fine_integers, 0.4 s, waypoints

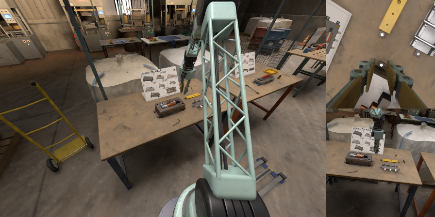R 839 -417 144, 8 -1 -100, -94 -34 -7, 28. Base. Camera 55 174 775, 67 -32 -67, -43 -90 0
83886,-41740,14401,-25402,17807,-1071,2835,0,0,0

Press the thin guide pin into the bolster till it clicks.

91978,-54681,10953,-28680,11799,-3703,2835,0,4,1
